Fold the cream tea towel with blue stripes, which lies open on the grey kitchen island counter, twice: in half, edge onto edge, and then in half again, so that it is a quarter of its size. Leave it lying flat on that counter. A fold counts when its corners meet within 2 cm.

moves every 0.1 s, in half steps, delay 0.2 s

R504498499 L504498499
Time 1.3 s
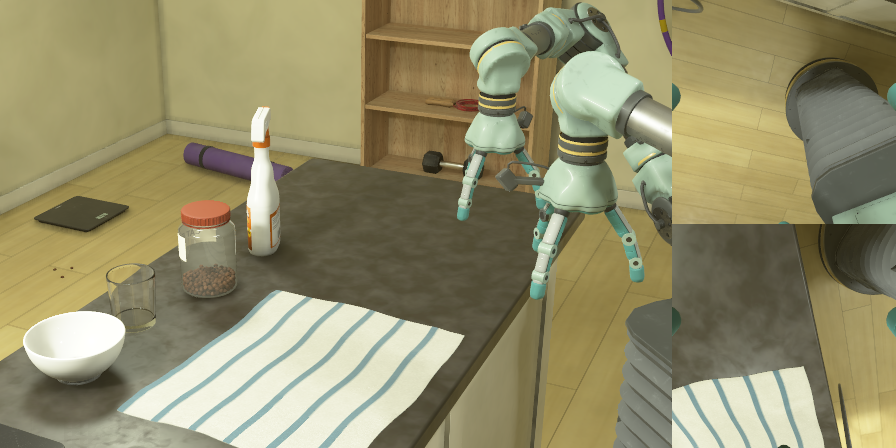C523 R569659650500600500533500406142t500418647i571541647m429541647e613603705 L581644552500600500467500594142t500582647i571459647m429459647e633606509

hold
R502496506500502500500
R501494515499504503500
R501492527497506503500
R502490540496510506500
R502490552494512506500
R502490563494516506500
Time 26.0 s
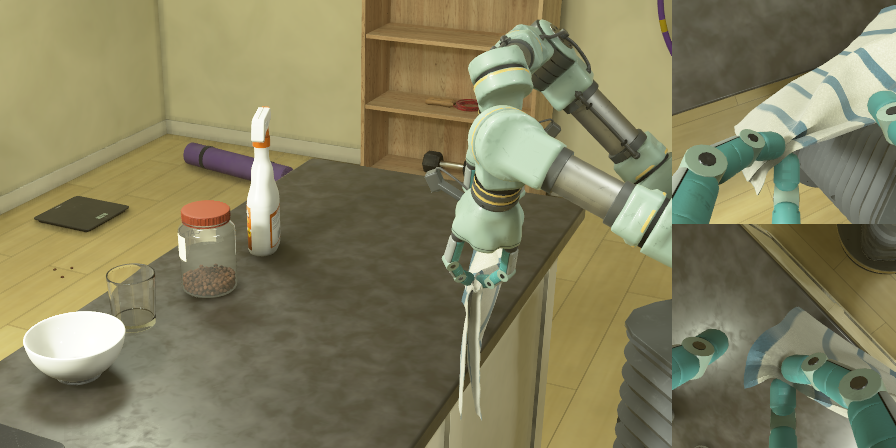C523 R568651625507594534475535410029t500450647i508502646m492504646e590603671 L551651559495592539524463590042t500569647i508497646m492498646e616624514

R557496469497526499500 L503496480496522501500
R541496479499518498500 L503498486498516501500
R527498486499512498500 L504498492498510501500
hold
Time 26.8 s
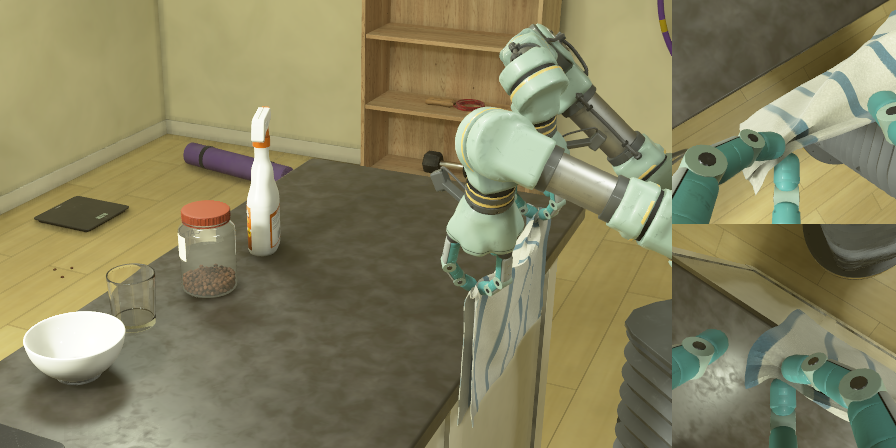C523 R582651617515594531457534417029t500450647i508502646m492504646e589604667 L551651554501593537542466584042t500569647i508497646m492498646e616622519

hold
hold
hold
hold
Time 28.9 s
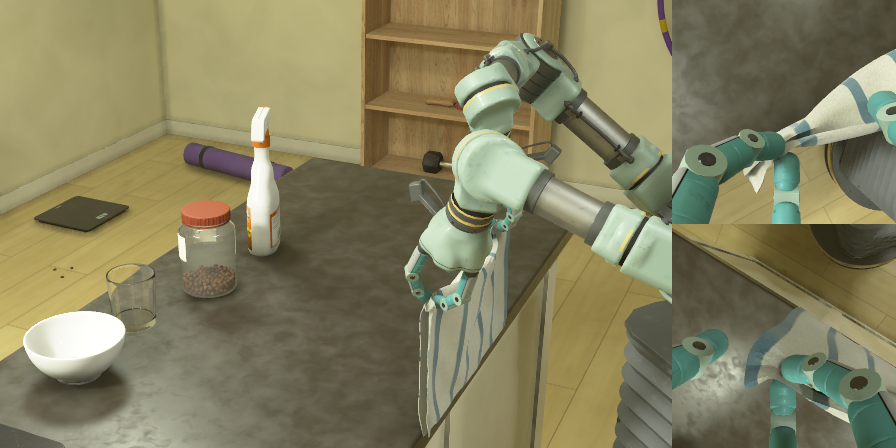C523 R566660625515594531457534417029t500450647i508502646m492504646e585609672 L536660562476590536542477588042t500569647i508497646m492498646e612630516

R430562536 L434560536499490528500
R432564535 L434562536499490526500
R432566535 L436564536499490526500
R434566535 L436564536499490526500
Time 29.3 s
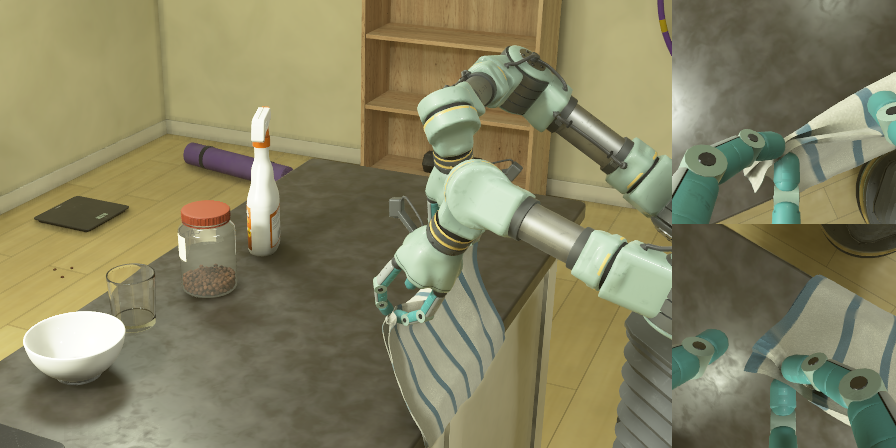C523 R554669632516594531457534417029t500450647i508502646m492504646e581615674 L524669569458585533539484590042t500569647i508497646m492498646e609638517

R434566535 L438564533499490526500
R434566535 L436566534499490528500
R432566535 L438566533499490528500
R434566535 L438566533500490530500
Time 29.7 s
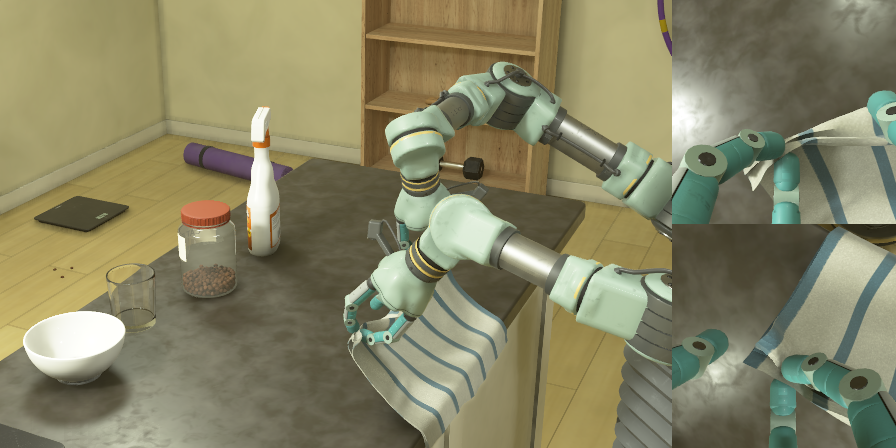C523 R542680637516594531457535417029t500450647i508502646m492504646e577623675 L512680575445578530536490593042t500569647i508497646m492498646e604647521

R434566535 L438564533500492530500
R437562531 L439562533502492529500
R444556529 L447556530501492527500
R451548524 L454548525502492523500
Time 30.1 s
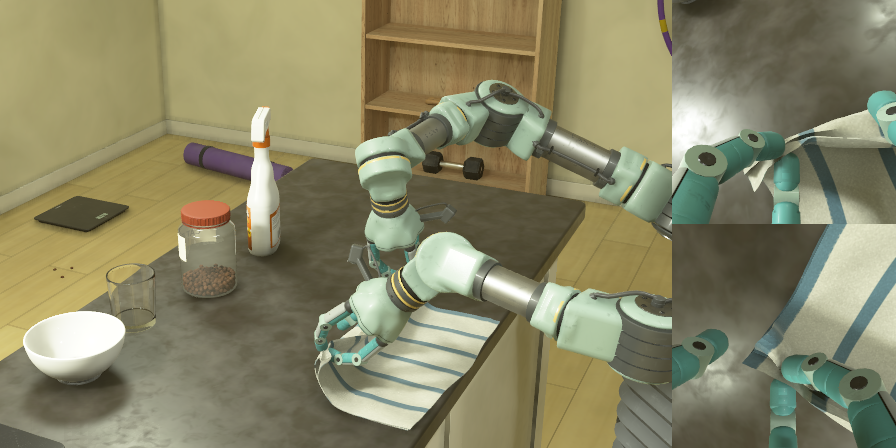C523 R531691643516594531457535417029t500450647i508502646m492504646e573630674 L501691580432569526532496595042t500569647i508497646m492498646e601657527

R461538521 L464538519500494519500
R471528515 L474528516501496515500
R484516508 L486516507
hold
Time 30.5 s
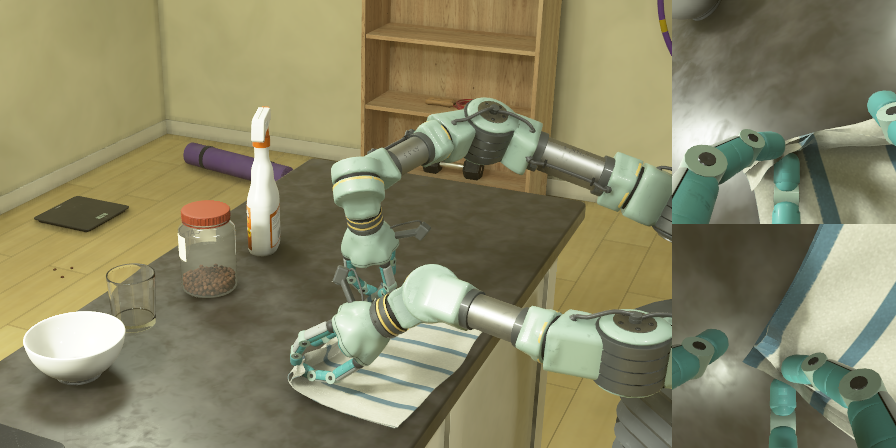C523 R522700648516594531457535417029t500450647i508502646m492504646e569637672 L492699585423559524529499596042t500569647i508497646m492498646e599666535

hold
hold
hold
hold
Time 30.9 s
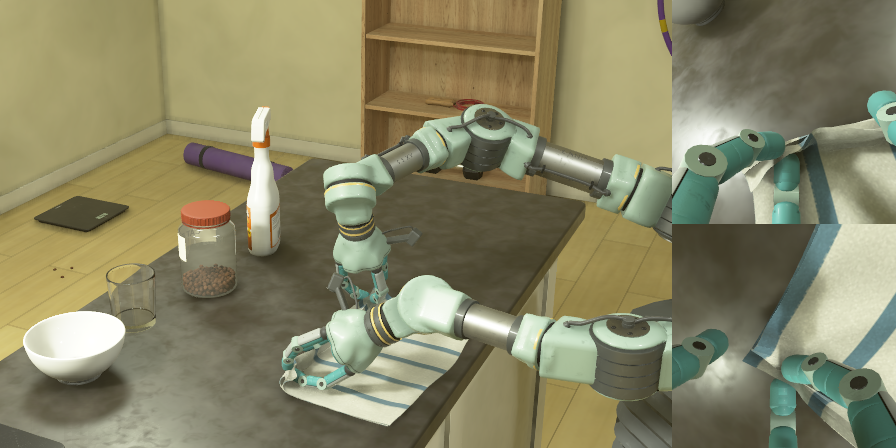C523 R519703649515594531457534417029t500450647i508502646m492504646e568639671 L489702586420556523528500596042t500569647i508497646m492498646e599668538

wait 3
R501496502t500512500i528520500m471518500 L504494501t500471500i530481500m470480500
R499494503t500510500i536525498m463522498 L501492502i537476498m463475498
R495492504i532520499m468519499 L497490503i532480499m468479499
R492490503i512507500m488507500 L496496501i511494499m477488499
